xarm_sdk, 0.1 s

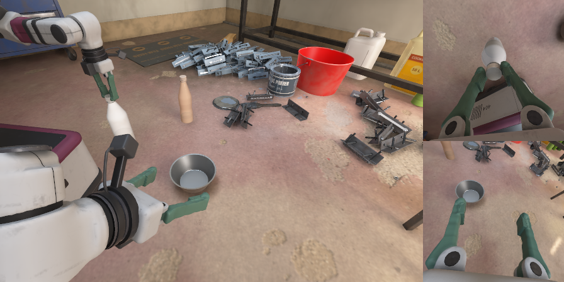R 530 10 287, 29 77 -57, 93 -36 0, 100. L 180 380 246, 0 0 -100, 93 -37 0, 29. Camera 629 -194 586, -12 74 -66, 99 16 0
right.set_servo_cartesian([530.5, 9.5, 287.2, -179.7, -55.4, 68.8])
right.set_gripper_position(850)
left.set_servo_cartesian([180.1, 380.1, 246.0, -180.0, -0.2, 68.5])
left.set_gripper_position(243)

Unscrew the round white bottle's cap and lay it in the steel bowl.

right.set_servo_cartesian([530.4, 9.5, 287.1, -179.7, -55.4, 68.7])
left.set_servo_cartesian([178.8, 380.3, 242.8, -179.8, -0.2, 68.5])
left.set_gripper_position(4)
